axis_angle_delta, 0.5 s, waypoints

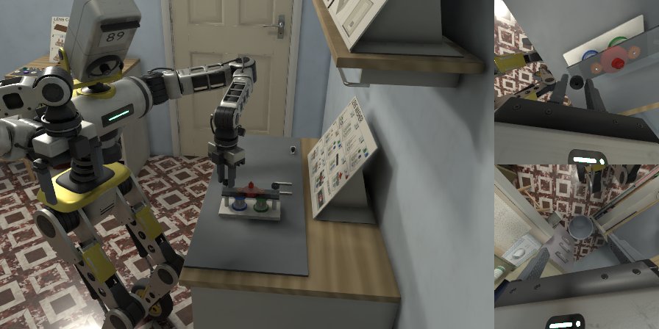R 278 -292 1080, 0 0 -100, 0 100 0, 110. L 366 151 877, 0 0 -100, 97 -24 0, 32. Base. Camera 922 -746 1539, -41 76 -50, 87 49 2

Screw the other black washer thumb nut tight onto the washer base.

left position: 0.0 0.0 0.0; rotation: 0.00 0.00 -1.00 1.0; gripper: 0.0
base: 0.0 0.0 0.0
